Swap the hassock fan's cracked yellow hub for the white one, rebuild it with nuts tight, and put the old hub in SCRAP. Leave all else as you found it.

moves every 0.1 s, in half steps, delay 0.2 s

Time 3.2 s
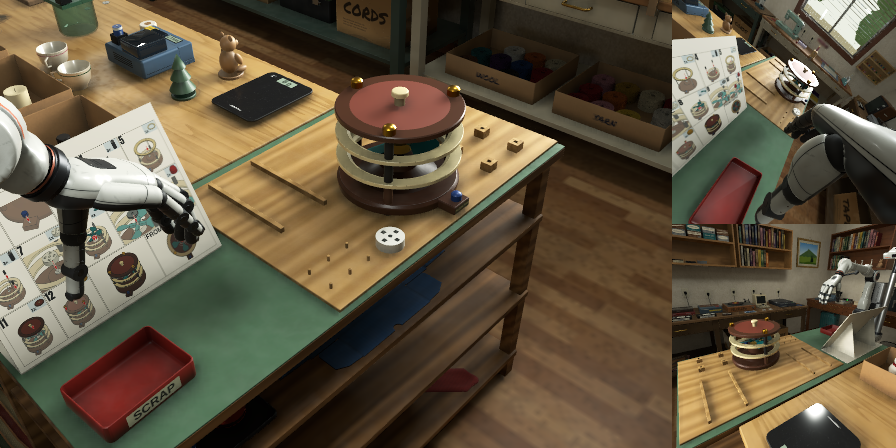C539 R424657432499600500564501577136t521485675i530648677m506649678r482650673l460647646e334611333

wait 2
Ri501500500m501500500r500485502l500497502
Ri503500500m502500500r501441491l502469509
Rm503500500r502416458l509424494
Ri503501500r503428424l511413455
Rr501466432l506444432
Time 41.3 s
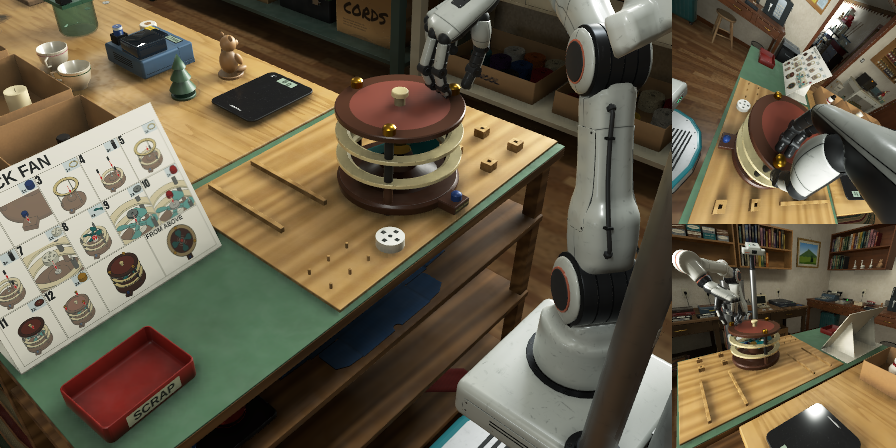C539 R555667570500600500408500460032t521540676i534593678m508593678r486557589l469556580e595615486

R503502497500528500500r500500503l501500502
R501498496502558501500r500500503l501500502
R501496496502576501500r500500503l500499502
R499496496502582501500
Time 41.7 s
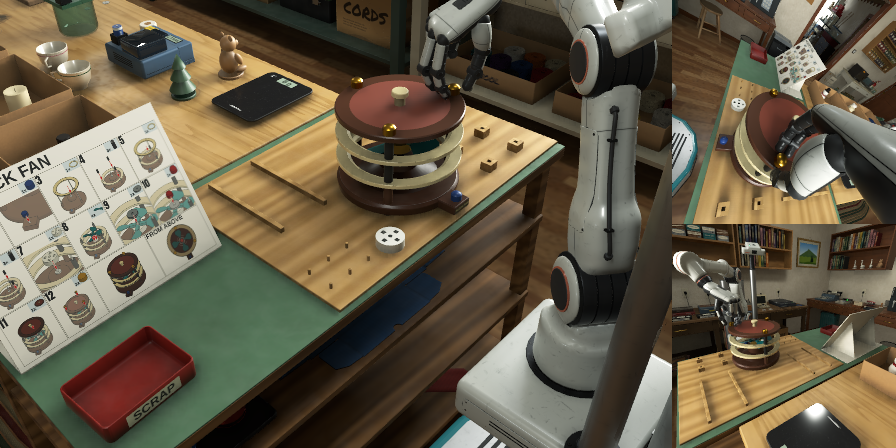C539 R555668569501600499402500480032t521540676i534594678m509593678r486557592l469557583e597613479

R499496496504580501500l501499501
R500496494506576502500
R501496496506572502500
R501496498506566502500
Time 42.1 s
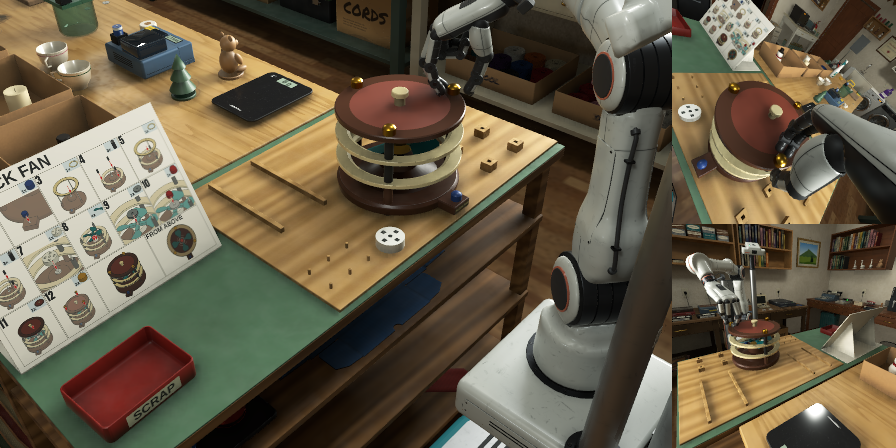C539 R555668569501600498408501540032t521540676i534594678m509593678r486557594l470555584e599610459

R499498498504562501500
R499498496504560499500
R499498498504558499500
R499496498502556499500
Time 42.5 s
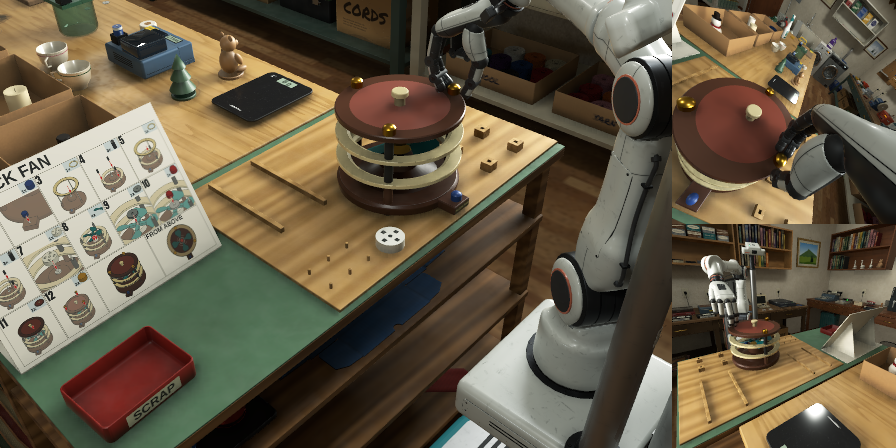C539 R555668569500600499438501578032t521540676i534594678m509593678r486557594l470555584e601610446

R499498498502554499500
R498498499502554499500
R498498499502556499500
R498498499502556499500
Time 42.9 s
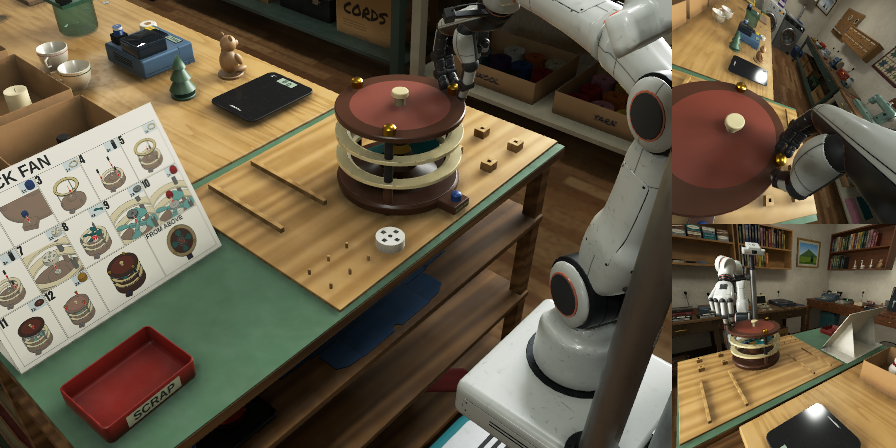C539 R555668568500600499476501597032t521540676i534594678m509593678r486557594l470555584e604611441

R498498501501552498500
R498498501501530498500
hold
hold
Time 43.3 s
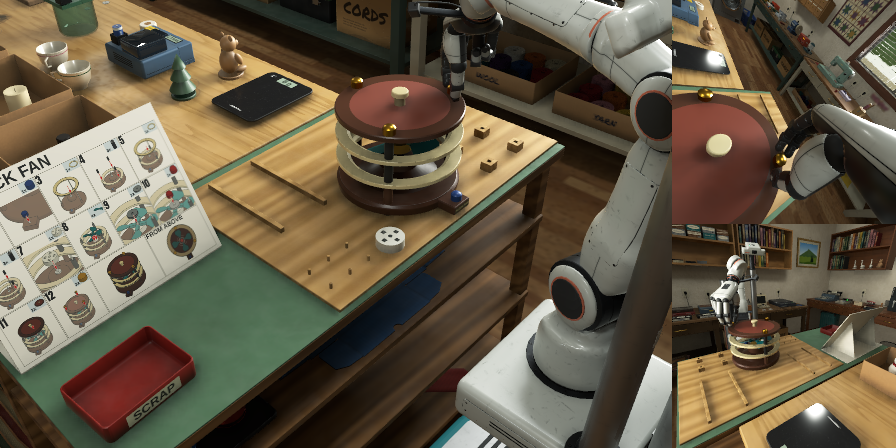C539 R554668568500600500511500599032t521540676i534594678m509593678r486557594l470555584e605611444

Rt500502500i500497500m500496500
Rt500508500i500492500m500491500
Rt500500501i499500500m500499500
Rt500504499i499498499m500499499r500501498l500500499
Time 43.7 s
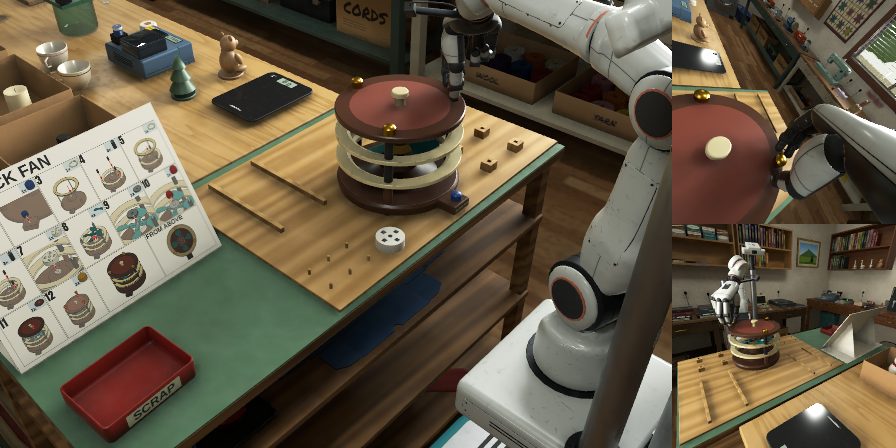C539 R554668568500600500510500599027t521542676i534591678m509590678r486557594l470555584e605611444

Rt501507498i499498499m499498498r500500496l500500496
Rt501513497i500493499m499493498r500500496l501500496
Rr500500496l501501496
Rr500500496l501501496
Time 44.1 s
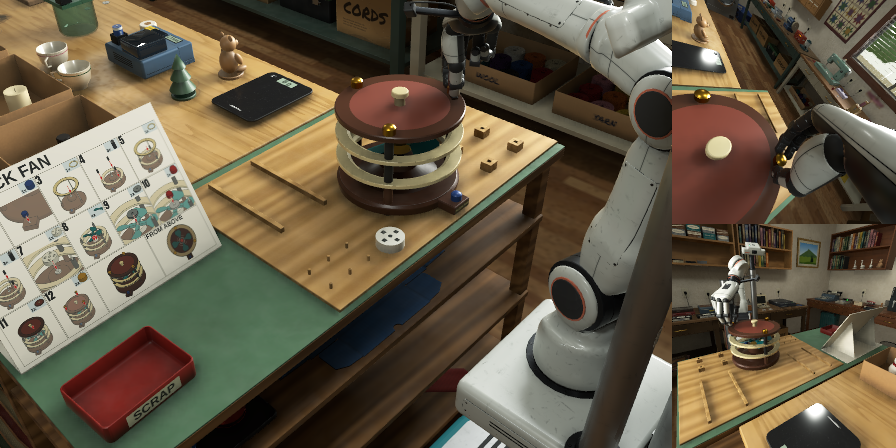C539 R554668568500600500510500599019t522548675i533588677m509587677r486557591l470556581e605611444

Ri499495499r500500496
Rm500495499r500501496l500501497
R500500500500492500500t501508498r500501496l500501497
R502500499500470500500t501509498r500501496l500501497
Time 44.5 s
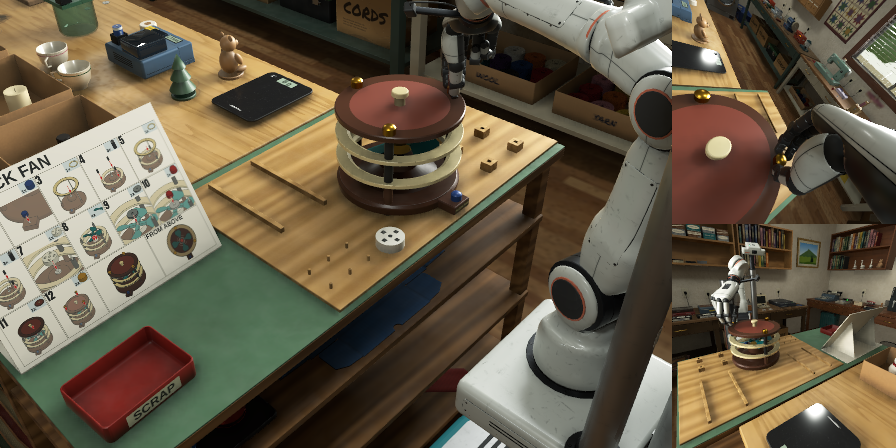C539 R554668569500600500510500599017t522548676i534587678m509587677r486557586l470557577e605611444

R502502499500452500500
R502502499499444502500i499494498m500495498r499501497l500501498
R502500499499444502500
R502502499500444500500
